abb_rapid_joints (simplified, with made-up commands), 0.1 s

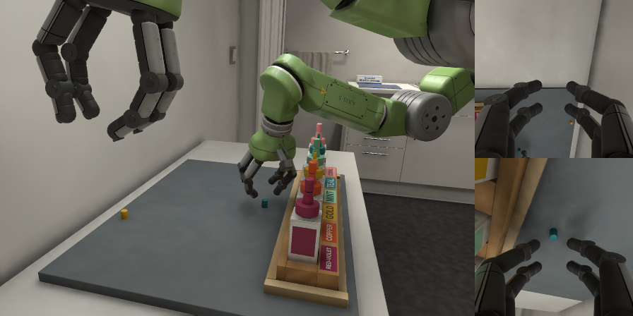R joints -31 6 34 70 105 139 120, 515 -43 65, 18 -30 -94, 87 50 0, 36, tips 18 -26 146, 18 26 147, -18 26 146, -18 -26 146. L joints 20 17 76 33 121 146 -76, 596 384 297, 23 8 -97, 97 4 24, 33, tips 18 24 147, 18 -24 147, -18 -24 146, -18 24 147. Torso joints 758. Base. Camera 403 652 355, 23 -92 -31, -97 -25 2
T_ROB_R: MoveAbsJ [-30.5,5.6,34.0,70.5,104.7,139.5,119.7], v10, fine, tool0;
T_ROB_R: g_MoveTo 36.1;
T_ROB_R: Set_thumb [18.0,-26.1,146.4];
T_ROB_R: Set_index [18.4,26.0,146.6];
T_ROB_R: Set_middle [-18.4,26.2,146.4];
T_ROB_R: Set_ring [-18.4,-26.1,146.4];
T_ROB_L: MoveAbsJ [19.9,17.4,76.1,32.8,121.4,146.2,-75.5], v10, fine, tool0;
T_ROB_L: g_MoveTo 32.8;
T_ROB_L: Set_thumb [18.0,24.4,146.9];
T_ROB_L: Set_index [18.4,-24.4,146.9];
T_ROB_L: Set_middle [-18.4,-24.1,146.4];
T_ROB_L: Set_ring [-18.4,24.5,146.8];
Set_torso [757.9];
Set_base [0.0,0.0,0.0];

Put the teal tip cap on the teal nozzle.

T_ROB_R: MoveAbsJ [-30.4,6.0,32.3,70.8,106.3,137.4,121.4], v80, fine, tool0;
T_ROB_R: g_MoveTo 30.0;
T_ROB_R: Set_thumb [18.0,-21.1,146.4];
T_ROB_R: Set_index [18.4,20.5,146.6];
T_ROB_R: Set_middle [-18.4,21.2,146.4];
T_ROB_R: Set_ring [-18.4,-21.1,146.4];
T_ROB_L: g_MoveTo 33.4;
T_ROB_L: Set_index [18.4,-25.4,146.9];
T_ROB_L: Set_middle [-18.4,-24.2,146.0];
T_ROB_L: Set_ring [-18.4,24.4,146.8];
Set_base [0.1,0.0,0.0];
